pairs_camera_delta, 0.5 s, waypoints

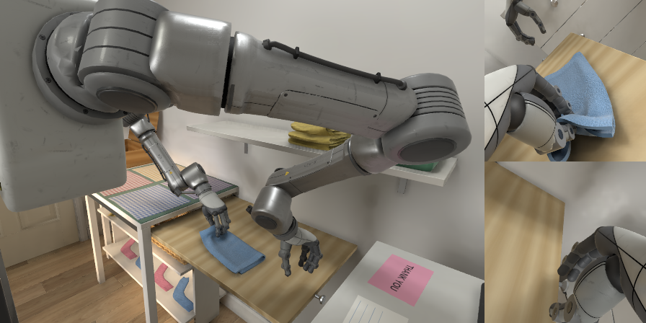R 144 283 747, -2 96 29, 86 -13 50, 39, tips 14 23 134, 25 78 135, 6 79 135, -11 79 132. L -92 257 1019, 17 96 22, -65 -6 76, 2, tips 18 -46 132, 25 -64 135, 6 -64 135, -11 -60 132. Base. Camera 1299, 2 -96 -29

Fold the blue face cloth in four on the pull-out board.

R: position x=+0 y=+0 z=+0 grip=+1 thumb thumb_x=+0 thumb_y=+0 thumb_z=+0 ring ring_x=+0 ring_y=-1 ring_z=+0 | L: position x=+13 y=-27 z=-22 rotation rx=+5.6 ry=-1.0 rz=+1.4 grip=-2 thumb thumb_x=+1 thumb_y=-13 thumb_z=-5 index index_x=-2 index_y=+11 index_z=-4 middle middle_x=+0 middle_y=+5 middle_z=-2 ring ring_x=+0 ring_y=+1 ring_z=+0 | base forward=+0 left=+0 turn_left=+0.0
